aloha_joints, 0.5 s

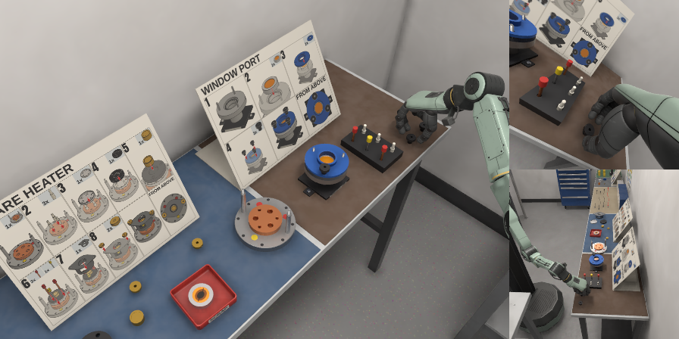R joints 27 25 84 21 -78 -34, 680 -204 920, -1 0 -100, 99 14 0, 36, tips 20 29 148, 31 84 149, 8 83 149, -13 48 80. Torso joints 715. Camera 90 686 1899, 55 -34 -76, -53 -85 0
[0.465, 0.431, 1.467, 0.360, -1.364, -0.586, 0.31, 0.020, 0.029, 0.148, 0.031, 0.084, 0.149, 0.008, 0.083, 0.149, -0.013, 0.048, 0.080, 0.715]

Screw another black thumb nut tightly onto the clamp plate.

[0.465, 0.426, 1.437, 0.363, -1.329, -0.599, 0.25, 0.020, 0.031, 0.148, 0.031, 0.082, 0.149, 0.008, 0.082, 0.150, -0.013, 0.048, 0.079, 0.716]
